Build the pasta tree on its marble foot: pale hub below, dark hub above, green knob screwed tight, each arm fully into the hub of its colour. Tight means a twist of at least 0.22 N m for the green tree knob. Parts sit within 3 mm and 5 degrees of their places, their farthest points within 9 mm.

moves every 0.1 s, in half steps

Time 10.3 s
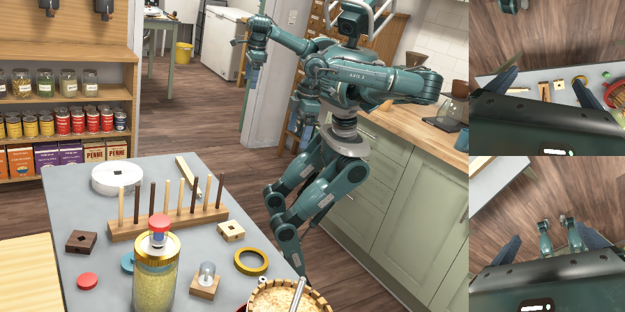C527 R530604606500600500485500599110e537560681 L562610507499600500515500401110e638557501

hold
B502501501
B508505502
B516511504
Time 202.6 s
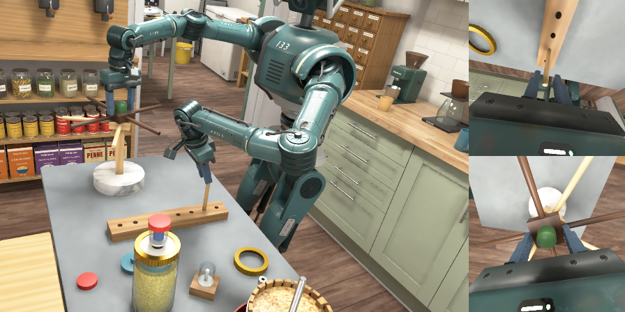C527 R430615519500600500437500422060e471555582 L500644486530594516452500588027e547588437

R501496501500494500500 L514542509
L513536507
L508520503
L503506503
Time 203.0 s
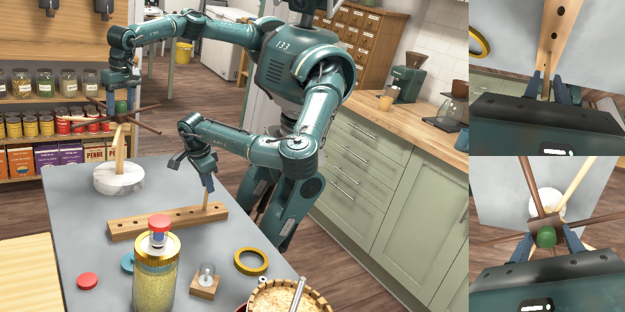C527 R430615519500600500439500420059e470555582 L503651487530594516452500588027e549591438

L501500501
L500498500500500500473
hold
hold
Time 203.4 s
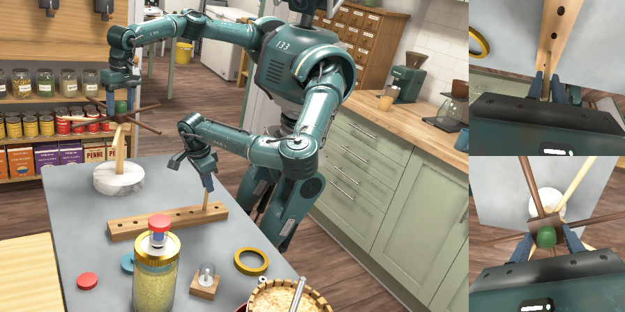C527 R430615519500600500439500420059e470555582 L503651488530594516452500588014e549591438

hold
hold
hold
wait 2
L501480501
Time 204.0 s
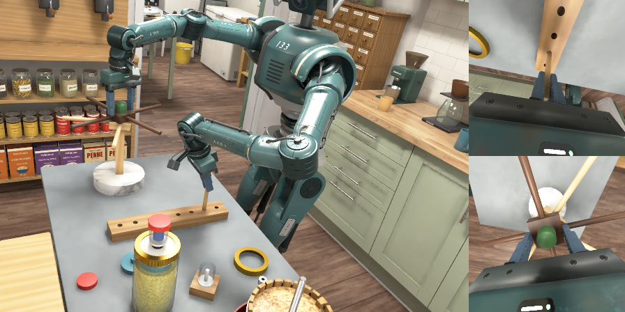C527 R430615519500600500439500420059e470555582 L503651488530594516452500588011e549591438

L500460500e499480493
L499452499499502504500e501474490
L497454500497502508500
L487468507494504520500
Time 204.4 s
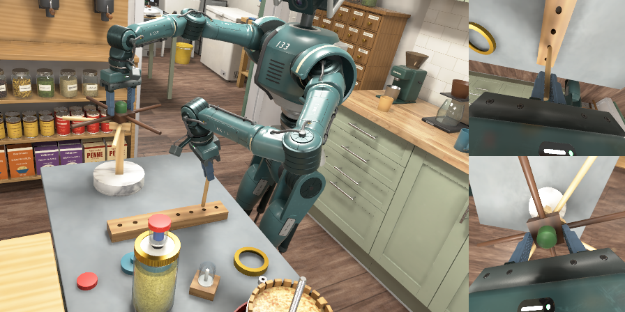C527 R430615519500600500439500420059e470554582 L502641488525596514453499588011e549586436

L479486513490506530500
L473496518489508534500
L472498525489508534500
L473496530489508534500
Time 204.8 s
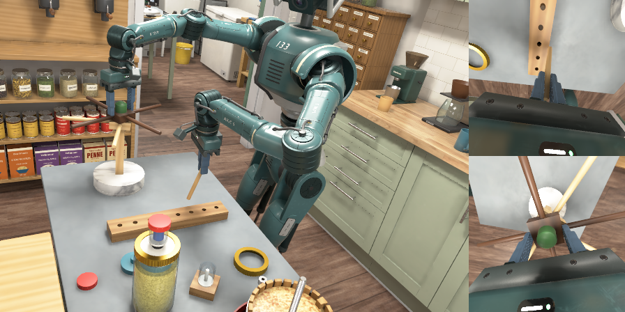C527 R430615519500600500439500420059e470554582 L497640491504600506458496591011e549586436

L473492532489508534500
L473486535490508533500
L473480535490508533500
L472480534491508534500
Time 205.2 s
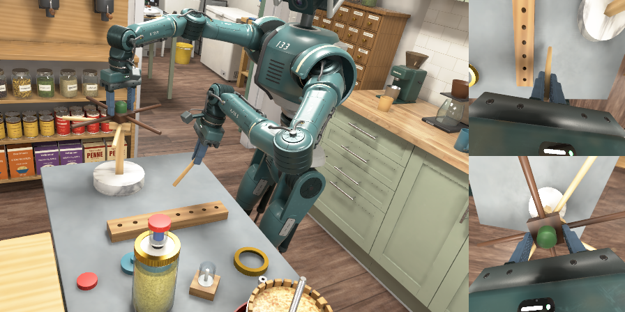C527 R430615519500600500439500420059e470554582 L490637499478598498466494594011e545588438

L470482530491508534500
L469484528491508534500
L467488527490506535500
L466494528490506535500
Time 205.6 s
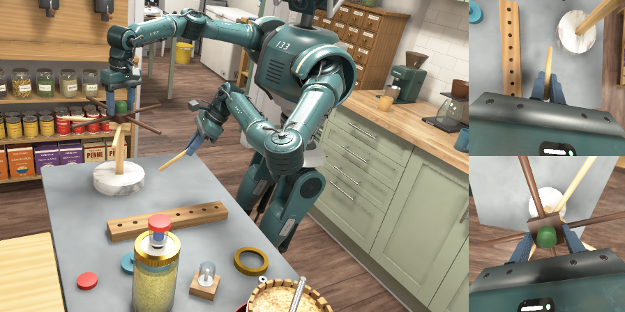C527 R430615519500600500439500420059e470554582 L482633506450586493473493596011e541591441

L466496528491506534500
L466498531491506534500
L469496534490506535500
L474492540490504535500
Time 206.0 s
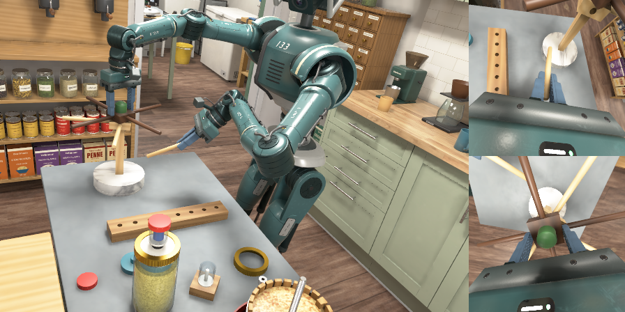C527 R430615519500600500439500420059e470554582 L475633513429570490480494598011e537596446

L479486544490504535500
L484476547487502535500
L489468545487502535500
L487466538489502534500e465512541
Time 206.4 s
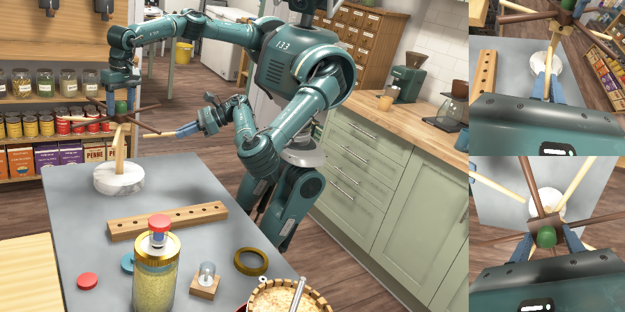C527 R430615519500600500439500420059e470554582 L472628522415551486482497598011e530603456

L484468530489500531500
L477478514493500521500
L475492500496500510500
L483498497499500504500
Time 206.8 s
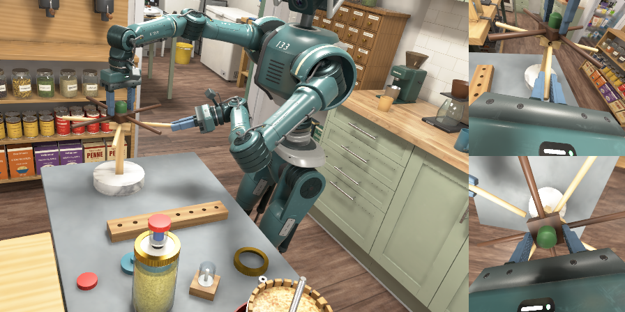C527 R430615519500600500439500420059e470555582 L467624526408535484482500598011e525603460

hold
hold
hold
L493500499
L483500497500498497500
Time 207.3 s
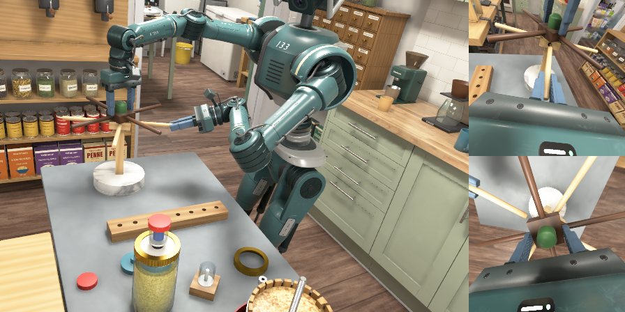C527 R430615519500600500439500420059e470555582 L467623526408535484483500598011e525603460

L482498496
L483498497500498500500
L486500497
L489500497
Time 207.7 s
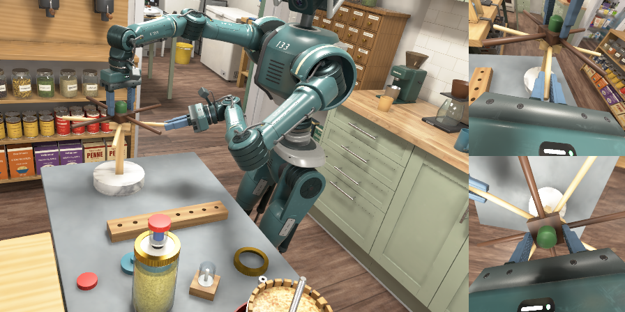C527 R430615519500600500439500420059e470555582 L462623525408535482481500598011e524602461

L489500497
L489500497
R501496499
hold
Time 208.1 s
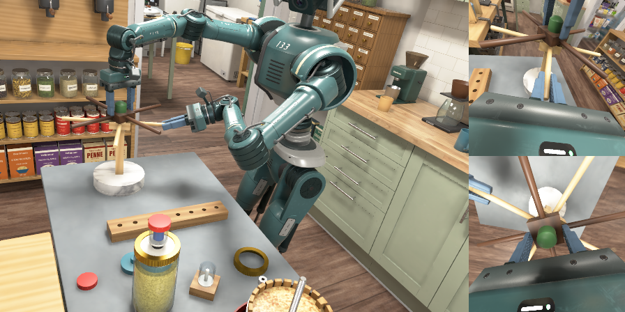C527 R430615519500600500439500420059e471555582 L461623525408535483481500598011e524602460

hold
L487500496
L477500494
L473500493
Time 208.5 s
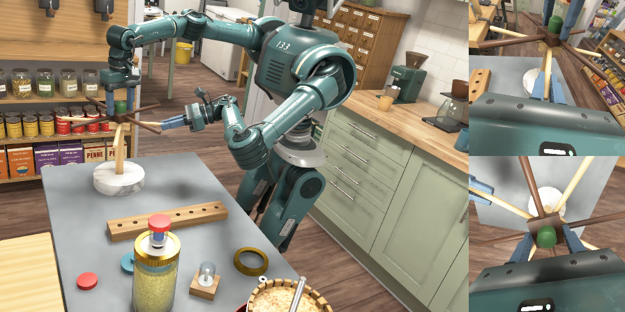C527 R430615519500600500440500420059e471555582 L459623525408535483481500598011e523601460

L473500493
hold
L486500494
hold
R507496499
hold
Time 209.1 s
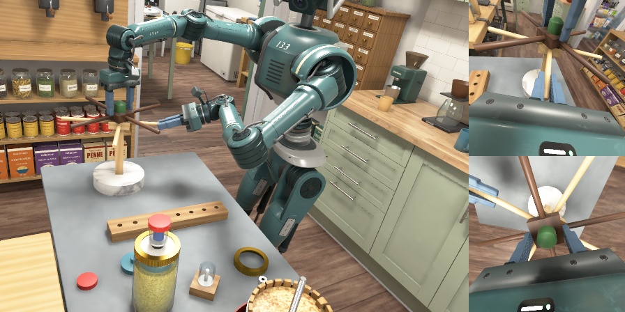C527 R429615519499600500440500420059e471555582 L457623524408535483482500598011e523601460

L489500494
L494500497
L500500497
L507500499
L510500499
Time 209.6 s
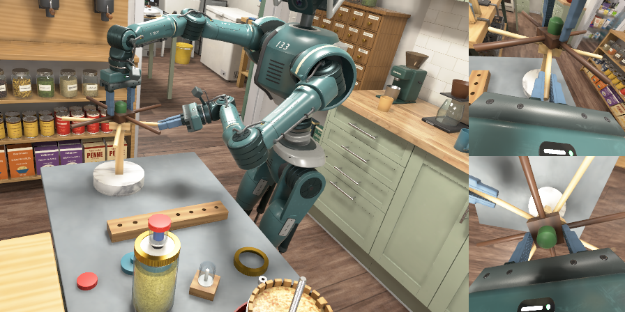C527 R430615519499600500440500420059e471554582 L458623524408535483481500598011e523601460

L508500500
hold
hold
L500500500
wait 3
L503500500500500500516
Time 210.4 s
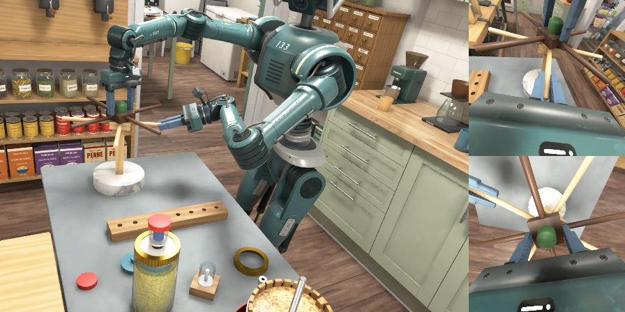C527 R430615518500600500439499420059e470554582 L458623524408535483481500598011e523601460

hold
hold
hold
hold
hold
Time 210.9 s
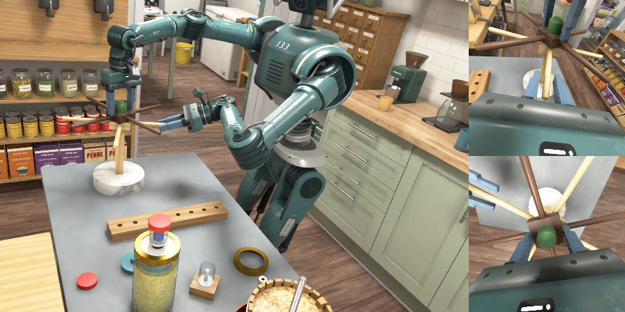C527 R430615519500600500439500420059e470554582 L458623524408535483481500598027e524601460

L520492506
L540484509
L549482510
L552480510
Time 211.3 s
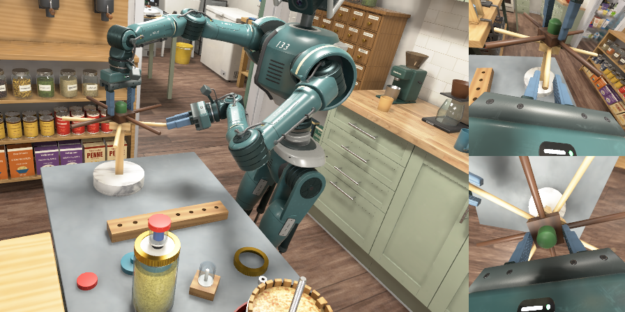C527 R430615519500600500439500420059e470555582 L465621526408535483481500598027e524602460

L548470509
L541462507
R501496501500494500500 L535454507
R501496501500488500500 L530452507
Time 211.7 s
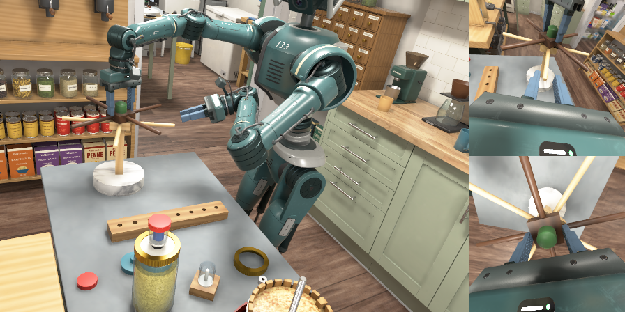C527 R430615519500600500441499419059e470554583 L475613527408535483482500598027e523603462

R501498501501488499500 L525456506
R500498500501490499500 L521466504e494512517
L511480503e503518514
R501498501500496500500
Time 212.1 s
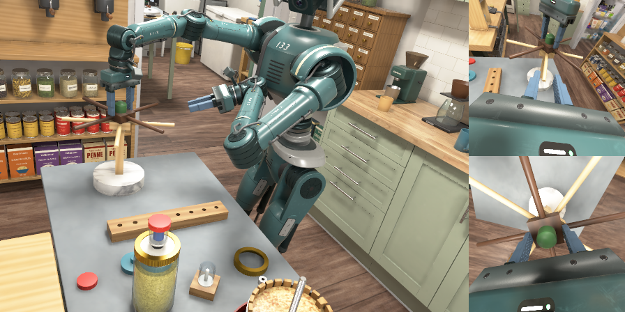C527 R430615519500600500447500415059e471555582 L479606528408535483481500598027e521604465

hold
L500500500
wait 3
R501500501
hold
hold
R500500500501504499500
